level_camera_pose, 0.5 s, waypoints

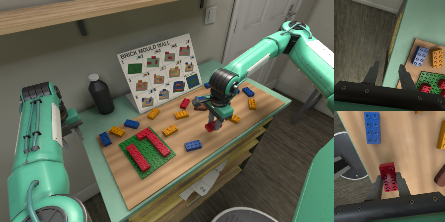R 175 524 452, 1 100 0, -43 1 90, 30. L -360 490 359, -1 100 0, 79 1 62, 44. Camera 600, -3 70 72, 100 4 0
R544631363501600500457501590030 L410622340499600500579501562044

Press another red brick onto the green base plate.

R499631340500600500444500583020 L410623340
